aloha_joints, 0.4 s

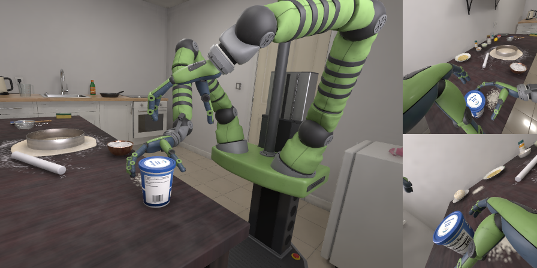R joints -14 38 4 126 2 -47 50, 647 47 71, 39 82 -43, 90 -43 0, 118, tips 15 -28 140, 24 111 144, 6 111 144. L joints -6 17 2 95 22 43 -35, 625 126 236, -14 -35 -93, -85 52 -7, 118, tips 15 27 141, 23 -111 143, 6 -111 144. Torso joints 409. Camera 942 544 321, -65 -72 -23, -75 66 6
[-0.097, 0.294, 0.027, 1.657, 0.382, 0.754, -0.616, 1.00, 0.015, 0.027, 0.141, 0.023, -0.111, 0.143, 0.006, -0.111, 0.144, -0.251, 0.658, 0.066, 2.195, 0.039, -0.814, 0.879, 1.00, 0.015, -0.028, 0.140, 0.024, 0.111, 0.144, 0.006, 0.111, 0.144, 0.409]

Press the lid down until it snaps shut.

[-0.075, 0.223, 0.025, 1.722, 0.391, 0.776, -0.639, 1.00, 0.015, 0.028, 0.140, 0.023, -0.111, 0.143, 0.006, -0.111, 0.144, -0.121, 0.401, 0.078, 2.340, -0.119, -0.697, 0.955, 1.00, 0.015, -0.029, 0.140, 0.024, 0.110, 0.144, 0.006, 0.111, 0.143, 0.409]
